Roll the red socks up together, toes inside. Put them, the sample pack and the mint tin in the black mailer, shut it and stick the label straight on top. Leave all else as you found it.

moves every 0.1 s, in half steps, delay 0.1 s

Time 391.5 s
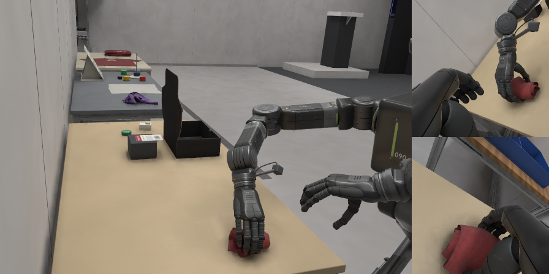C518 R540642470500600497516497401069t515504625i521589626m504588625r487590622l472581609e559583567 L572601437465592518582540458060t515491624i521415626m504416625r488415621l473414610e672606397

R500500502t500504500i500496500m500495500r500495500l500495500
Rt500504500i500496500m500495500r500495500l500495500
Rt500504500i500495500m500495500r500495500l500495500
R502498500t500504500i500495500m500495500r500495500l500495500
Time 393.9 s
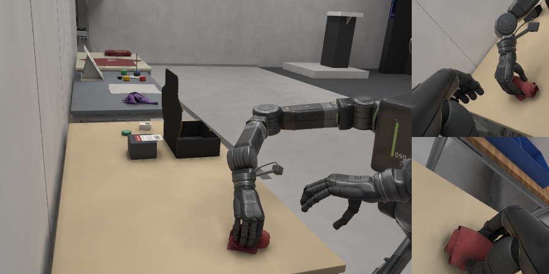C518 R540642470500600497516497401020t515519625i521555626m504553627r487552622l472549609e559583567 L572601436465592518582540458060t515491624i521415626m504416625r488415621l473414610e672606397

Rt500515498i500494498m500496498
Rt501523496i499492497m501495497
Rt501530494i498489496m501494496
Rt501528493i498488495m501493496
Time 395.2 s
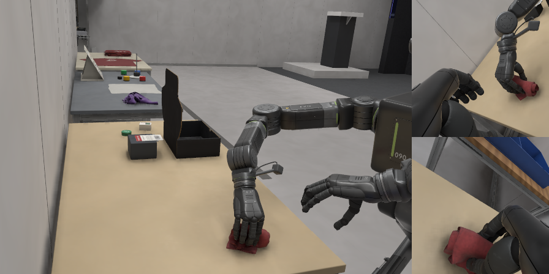C518 R540641470500600497516497401014t515523625i521553626m504551626r487549622l472549609e559582567 L573601436465592518582539459060t515491624i521415626m504416625r488415621l473414610e673606396

R502424500t502526493 L547512456496476490500
R502402500 L554514448496472488500
R508398499500502500500e496450499 L554516446498468488500
R521400490500504500500e498448498 L554516445498468488500
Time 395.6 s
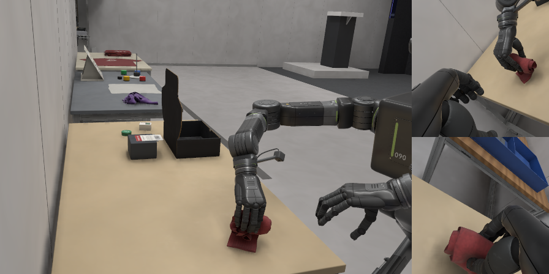C518 R540629470500600497516497401014t515523625i521553626m504551626r487549622l472549609e558578568 L581603428468594511590534471060t515491624i521415626m504416625r488415621l473414610e681605393

R541414481500508500500e499452494 L554516445498470488500
R565428467500512498500e500458486 L554516445496470487500
R584442456500516500500e500454476 L550516449496472487500
R597450451500520500500 L543512456498476490500
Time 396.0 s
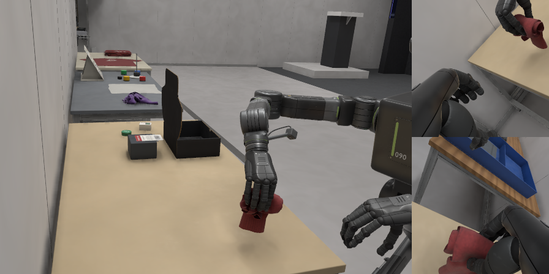C518 R549611465501600496510496401014t515523625i521553626m504551626r487549622l472549609e558566566 L592607415475597503596525493060t515491624i521415626m504416625r488415621l473414610e695602390

R601454451500520500500 L531508468499482492500
R603452449500522498500 L519504481
R603454449500522500500 L509500492498494498500
R603454449500522500500e513446431
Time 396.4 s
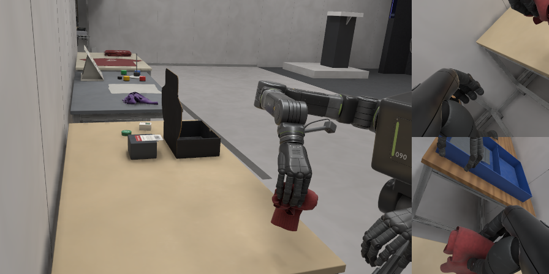C518 R565603456500600497498497400014t514523625i521553626m504551626r487549622l472549609e558559560 L598609409479598500598521502060t515491624i521415626m504416625r488415621l473414610e699601390

R601454451500520500500e518446426
R595456452500520500500m500491496e522446427
R583460460498518500500e524456435
R560472472498512500500e522464450
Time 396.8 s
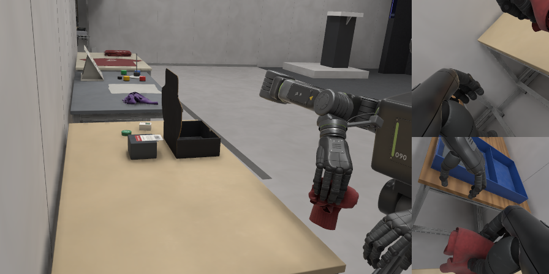C518 R584595446499600497485497401014t513523625i521553626m504551627r487550622l472549609e562549546 L598609409479598499598521504060t515491624i521415626m504416625r488415621l473414610e699601389

R536484484500508498500i499486495e513482469
R515490493 L499496504
Rt504527493
hold
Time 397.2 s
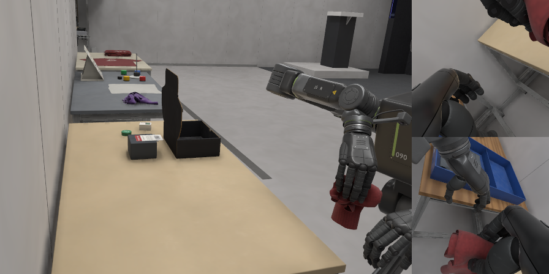C518 R593591442500600497479497402013t512523625i521551626m503551627r487550622l472549609e565544539 L598609409479598499598521503060t515491624i521415626m504416625r488415621l473414610e699601389

hold
hold
hold
L501498504
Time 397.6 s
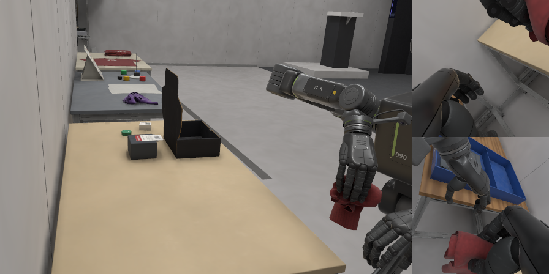C518 R593591442500600497479497402013t512523625i521551626m503551627r487550622l472549609e565544539 L598609409479598499598521503060t515491624i521415626m504416625r488415621l473414610e699601389

R499498504 L501498506
hold
hold
R501496504
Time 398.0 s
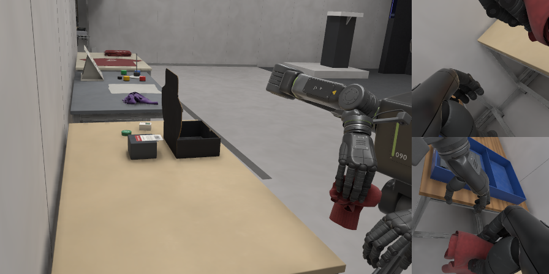C518 R593591442500600497479497402013t512523625i521551626m503551627r487550622l472549609e564545540 L598609409479598499598521504060t515491624i521415626m504416625r488415621l473414610e699601389

hold
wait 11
B500498500
B499496500
R501498504 L499496504 B499495500
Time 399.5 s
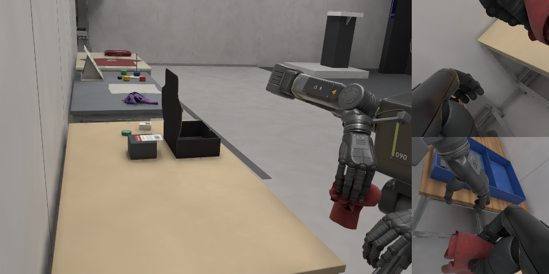C518 R592591442500600497479497402013t512523625i521551626m503551627r487550622l472549609e564544540 L598610410479598499598521504060t515491624i521415626m504416625r488415621l473414610e699601390

B499494500
B499493500
B499491500
B499491500
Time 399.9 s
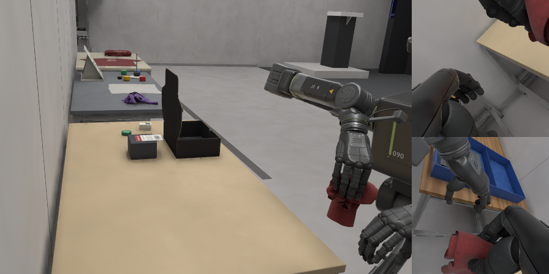C518 R591591445500600497479497402013t512523625i521551626m503551627r487550622l472549609e563545542 L597609412479598499598521503060t515491624i521415626m504416625r488415621l473414610e698601392

B499490500
B498490500
B498489500
B498489500
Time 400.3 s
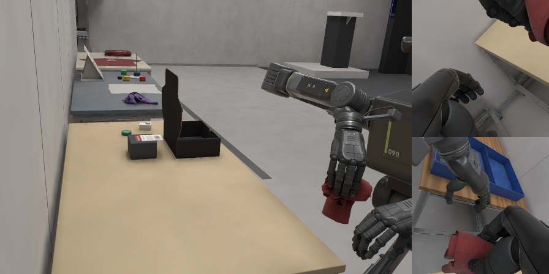C518 R589591449500600497479497402013t512523625i521551626m503551627r487550622l472549609e561545547 L595609417479598499598521503060t515491624i521415626m504416625r488415621l473414610e696601397

B499489500
B499489500
B499490500
B498491500
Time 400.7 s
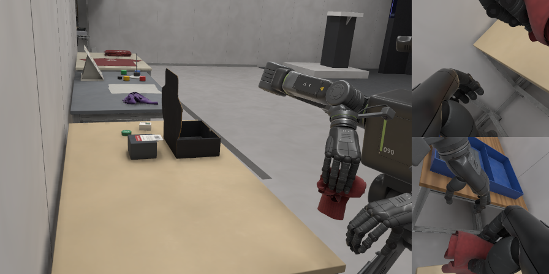C518 R588591453500600497479497402013t512523625i521551626m503551627r487550622l472549609e560545550 L593609420479598499598521503060t515491624i521415626m504416625r488415621l473414610e694601400

B499493500
B499494500
B499495500
B499496500
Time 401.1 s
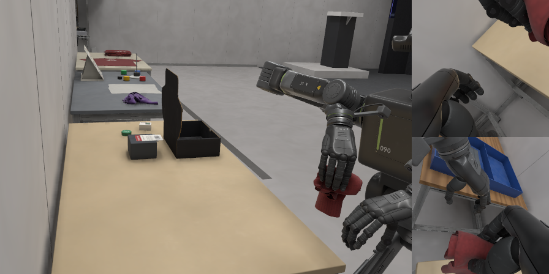C518 R587591455500600497479497402013t512523625i521551626m503551627r487550622l472549609e559544553 L592609423479598499598521503060t515491624i521415626m504416625r488415621l473414610e693601403

B500497500
hold
B500497500
B499493500
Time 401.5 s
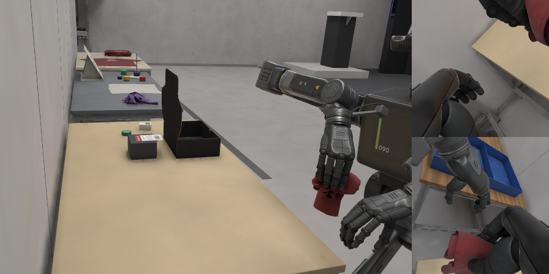C518 R586591456500600497479497402013t512523625i521551626m503551627r487550622l472549609e558545554 L591609424479598499598521503060t515491624i521415626m504416625r488415621l473414610e693601404

B498487500
B497481500
B496475500
B495469500
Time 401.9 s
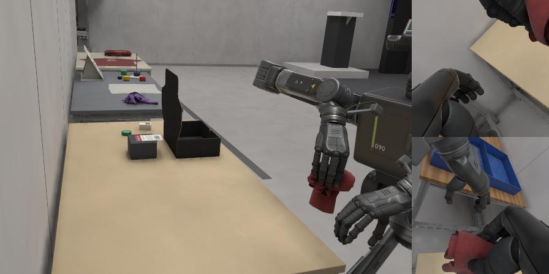C518 R584591462500600497479497402013t512523625i521551626m503551627r487550622l472549609e556545559 L589609429479598499598521504060t515491624i521415626m504416625r488415621l473414610e690601408

B495465500
B494459500
B493455500
B492450500
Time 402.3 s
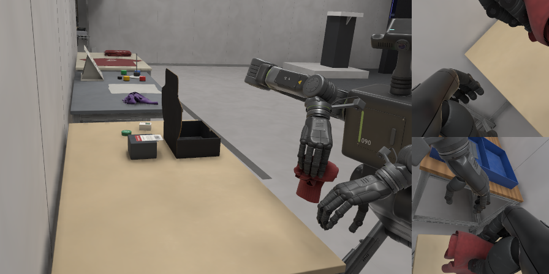C518 R577591478500600497479497402013t512523625i521551626m503551627r487550622l472549609e549545576 L582609446479598499598521504060t515491624i521415626m504416625r488415621l473414610e683601426

B492446500
B492441500
B491438500
B490435499
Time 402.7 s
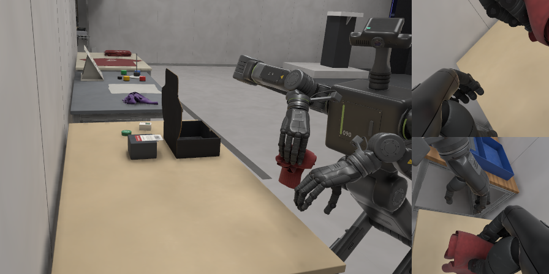C518 R569591497500600497479497402013t512523625i521551626m503551627r487550622l472549609e542545592 L574609464479598499598521504060t515491624i521415626m504416625r488415621l473414610e676601442

B490432499
B490429500
B489427500
B489425500
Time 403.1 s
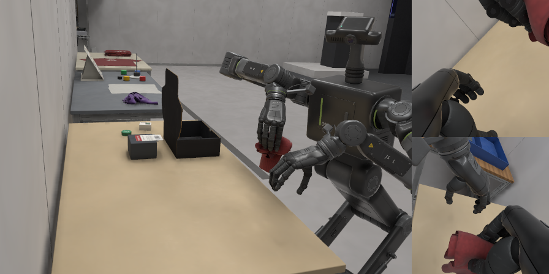C518 R557591523500600497479497402013t512523625i521551626m503551627r487550622l472549609e530545618 L562609491479598499598521503060t515491624i521415626m504416625r488415621l473414610e664601467

B489424500
B489424500
B488422500
B488422500
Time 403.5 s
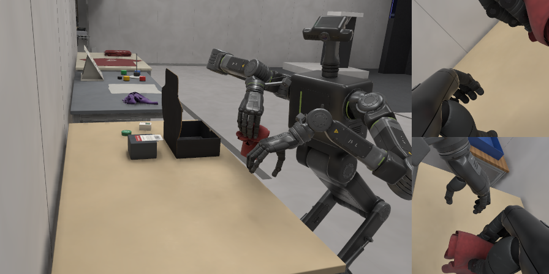C518 R543591556500600497479497402013t512523625i521551626m503551627r487550622l472549609e515545654 L548609524479598499598521503060t515491624i521415626m504416625r488415621l473414610e649601504

B489423500
B489424500
B489425500
B489426500
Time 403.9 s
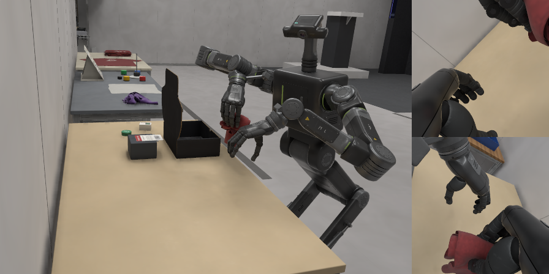C518 R531591582500600497479497402013t512523625i521551626m503551627r487550622l472549609e505544676 L536609550479598499598521503060t515491624i521415626m504416625r488415621l473414610e639601526

B489427500
B490431499
B490432499
B491437500
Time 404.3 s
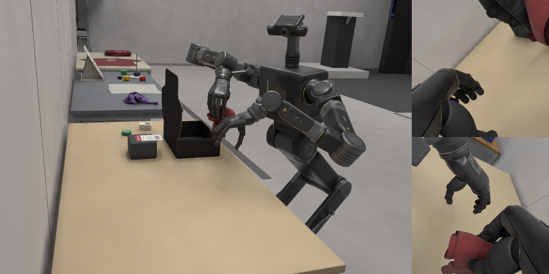C518 R519591610500600497479497402013t512523625i521551626m503551627r487550622l472549609e493545704 L524609577479598499598521503060t515491624i521415626m504416625r488415621l473414610e627601554

B491439500
B492443500
B492448500
B493451500
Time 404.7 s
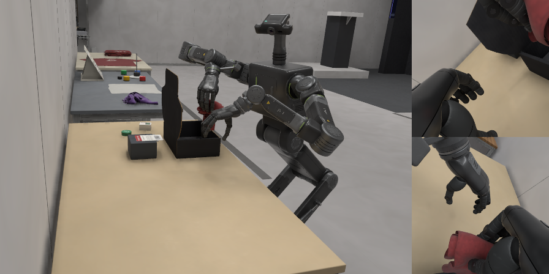C518 R508591635500600497479497402013t512523625i521551626m503551627r487550622l472549609e481545732 L513609602479598499598521503060t515491624i521415626m504416625r488415621l473414610e615601582

B493456500
B494462500
B495467500
B496472500
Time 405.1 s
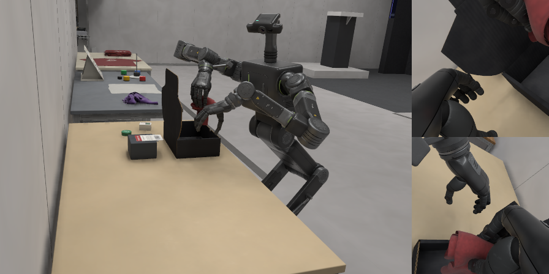C518 R502591650500600497479497402013t512523625i521551626m503551627r487550622l472549609e474545748 L507609618479598499598521503060t515491624i521415626m504416625r488415621l473414610e608601597

B497477500
B498483500
B499489500
B499495500
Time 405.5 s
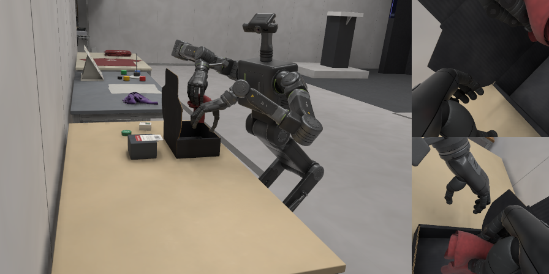C518 R498591657500600497479497402013t512523625i521551626m503551627r487550622l472549609e471545755 L504609625479598499598521503060t515491624i521415626m504416625r488415621l473414610e605601604

hold
hold
hold
hold
